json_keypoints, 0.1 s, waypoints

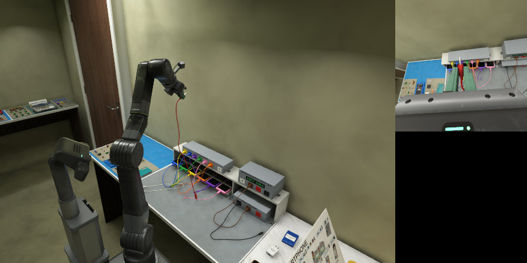R 446 114 659, 68 21 -70, 9 -98 -20, 10. Base. Camera -322 -752 1013, 65 63 -43, 70 -71 1
{"arm": {"points": [364.6, 89.5, 743.9, 444.9, 129.1, 662.5, 447.6, 99.4, 656.4]}, "base": [0.0, 0.0, 0.000]}

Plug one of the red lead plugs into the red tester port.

{"arm": {"points": [363.9, 91.7, 743.9, 444.7, 126.2, 661.6, 446.5, 106.3, 657.5]}, "base": [0.1, -15.0, 0.002]}
